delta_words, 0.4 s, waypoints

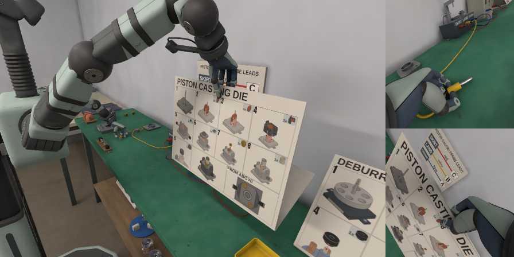R 74 122 543, 6 100 5, 62 -7 78, 0, tips 13 32 104, 19 43 106, 4 40 103, -9 38 101. L -460 572 1243, 11 88 -45, -97 0 -24, 2, tips 15 -28 89, 16 -48 91, 6 -37 57, -8 -34 52. Base. Camera 570, 0 38 93, 100 0 0

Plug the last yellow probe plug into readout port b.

R up 1 tipaway 0t503539473i496478488m501487490r500497498 L up 6 close 2t502484492i503515490m500500496r500500497 B500500500
